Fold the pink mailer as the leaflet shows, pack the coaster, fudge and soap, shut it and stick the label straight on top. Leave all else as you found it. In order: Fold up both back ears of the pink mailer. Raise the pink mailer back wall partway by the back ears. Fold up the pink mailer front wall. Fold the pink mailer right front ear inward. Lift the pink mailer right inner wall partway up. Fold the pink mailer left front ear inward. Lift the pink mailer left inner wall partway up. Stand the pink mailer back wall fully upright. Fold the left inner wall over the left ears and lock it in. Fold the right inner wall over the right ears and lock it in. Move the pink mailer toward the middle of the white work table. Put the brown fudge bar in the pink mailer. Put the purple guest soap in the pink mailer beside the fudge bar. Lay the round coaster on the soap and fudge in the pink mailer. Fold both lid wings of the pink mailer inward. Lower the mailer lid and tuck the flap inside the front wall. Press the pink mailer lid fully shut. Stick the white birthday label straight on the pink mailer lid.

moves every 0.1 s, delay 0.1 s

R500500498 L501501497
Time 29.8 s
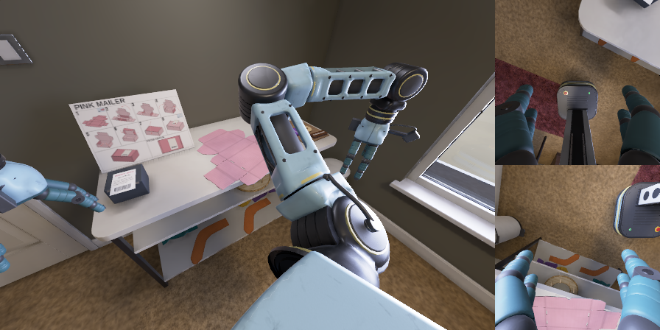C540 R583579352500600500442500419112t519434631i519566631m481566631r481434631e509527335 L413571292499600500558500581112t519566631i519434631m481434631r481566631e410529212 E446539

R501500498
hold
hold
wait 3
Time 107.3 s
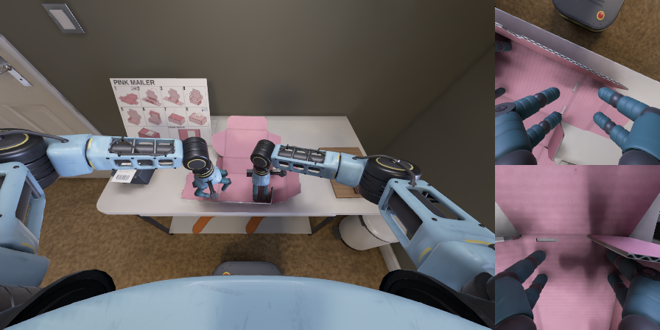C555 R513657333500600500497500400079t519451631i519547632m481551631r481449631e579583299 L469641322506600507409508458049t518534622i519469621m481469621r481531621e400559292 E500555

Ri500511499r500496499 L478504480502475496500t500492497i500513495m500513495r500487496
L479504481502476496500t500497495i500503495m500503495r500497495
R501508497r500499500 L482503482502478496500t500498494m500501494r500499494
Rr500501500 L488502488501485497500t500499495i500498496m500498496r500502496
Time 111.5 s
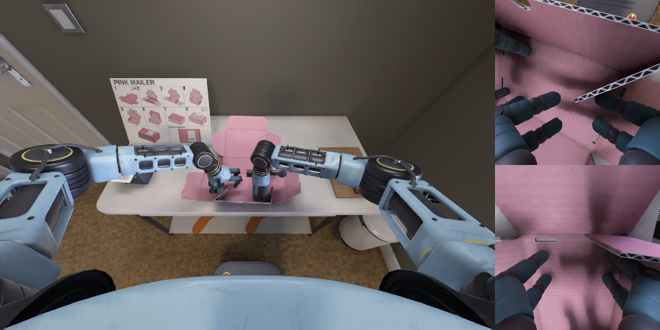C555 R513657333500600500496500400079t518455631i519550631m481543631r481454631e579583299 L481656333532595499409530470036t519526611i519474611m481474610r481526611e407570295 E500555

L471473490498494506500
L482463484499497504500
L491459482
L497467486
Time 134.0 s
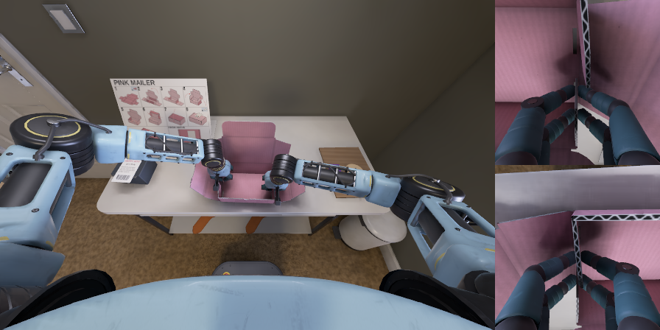C555 R527652333500596528400500503000t518496628i519510628m481506629r481493629e596586289 L475651344501597525400500503000t518506631i519491631m481492631r481506631e415559302 E500555

L498498501t500503500i500497500m500498500r500503500
L498494500t500501500i500499500m500500499r500501500
L498490499t500508500i500492500m500493500r500509500
L498487498t500506500i500496500r500507500
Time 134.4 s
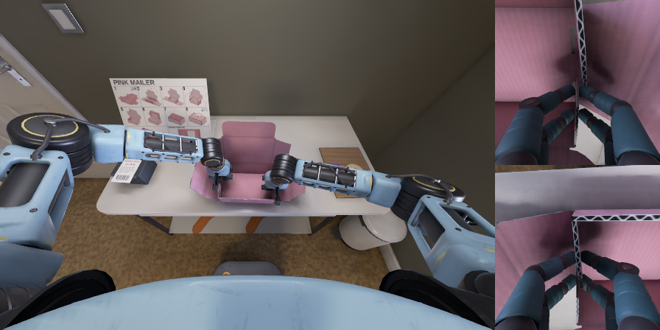C555 R527652333500596528400500503000t518496628i519510628m481506629r481493629e596586288 L474650344501597524400500503004t518509631i519489631m481489631r481509631e415558302 E500555

Rm500488494r500511495 L498485497t500511500i500491500m500488500r500512500
L497485497t500505500i500496500m500495500r500506500
L496482498t500509500i500492500m500493500r500509500e494487498
L496480498499500500500t500505500r500505500
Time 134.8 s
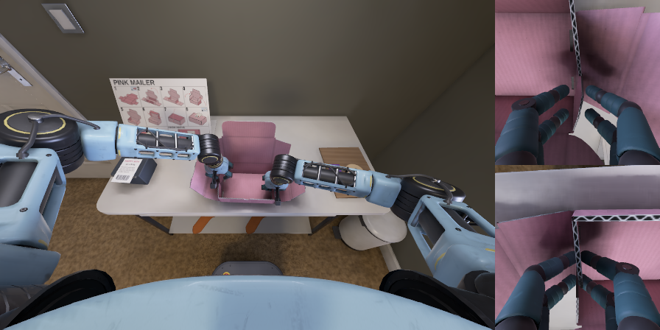C555 R527652333500596528400500503000t518496628i519510628m481506629r481492629e596586288 L473645343501597524400500503021t518518631i519481631m481480631r481519631e413556301 E500555

L496478498498500500500t500507500i500493500m500494500r500507500
L495477498t500505500i500495500m500495500
L493478499498500500500t500506500i500494500m500494500r500506500
L490480499498500499500t500505500i500495500m500495500r500505500
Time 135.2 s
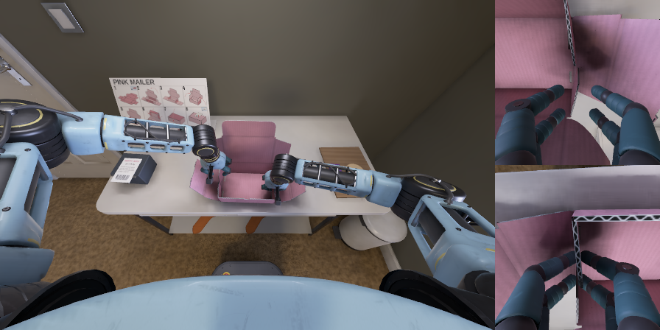C555 R527652333500596528400500503000t518496628i519510628m481506629r481492629e596586288 L472637342501597523400500503035t518526631i519475631m481474631r481525631e410550299 E500555

L483481500497502491500t500504500i500495500m500495500r500505500
L476482500497504481500t500505500i500495500m500495500r500506500
L467483501497505473500i500496500m500496500
R500503500 L461484501497506469500t500505500i500495500m500495500r500505500
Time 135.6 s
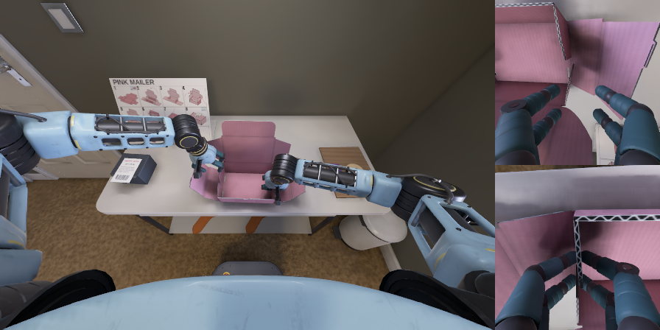C555 R527652333500596528400499503000t518496628i519510628m481506629r481492629e596586288 L466630342515597519401514506046t518532631i519469631m481469631r481531631e401549294 E500555

L457485502497506468500i500496500m500496500
L457486502498506468500t500505500i500494500m500494500r500505500
L457492503498505472500m500496500
L458500503499504477500t500505500i500495500m500495500r500505500e487513476
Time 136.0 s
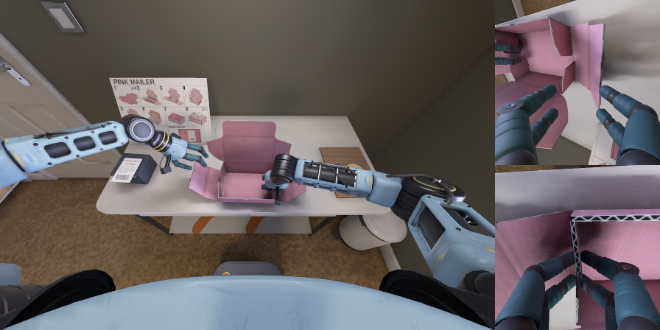C555 R527652333500596528400500503000t518496628i519510628m481506629r481492629e596586288 L452625342551585514414550511056t518536631i519464631m481464631r481536631e385554276 E500555

Rt501504499 L462510502500503486500t500503500e494508488
L468517501500502493500e498506495
L480514500e500505499
L491508500
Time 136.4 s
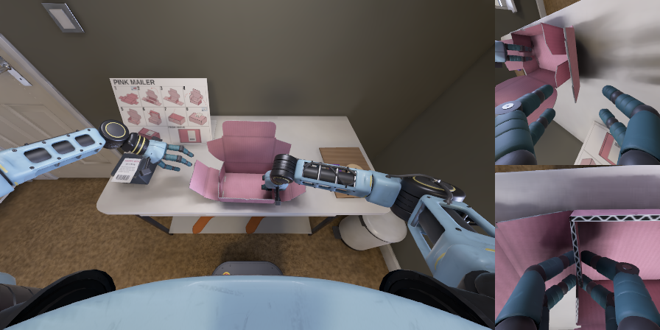C555 R527652333501596528400500503000t519495629i519510628m481506629r481492629e596586288 L439628343565575512424564513063t518540631i519461631m481460631r481539631e382558270 E500555

hold
hold
hold
Rt500507497i500489495m500485492r500514493 L498515499
Rt500512494i500482491m500478487r500521488 L496529499
